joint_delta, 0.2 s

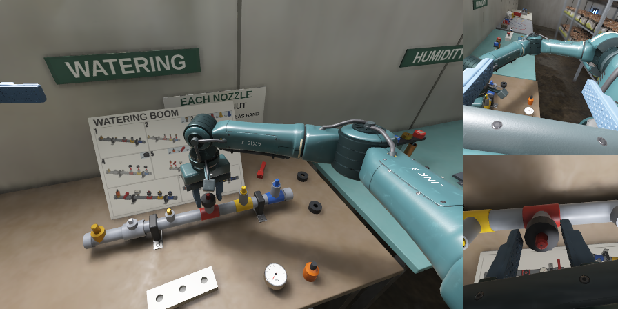R joints 79 21 -87 81 -100 88 -128, 508 -75 102, 0 -1 -100, -14 99 -1, 46. L joints 42 28 5 116 -59 88 -23, 362 141 449, -8 -99 -7, -100 8 0, 110. Torso joints 456. Base. Camera 113 -24 548, 77 -22 -60, -28 -96 0

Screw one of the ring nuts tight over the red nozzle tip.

R500500500500500500499489 B500500500
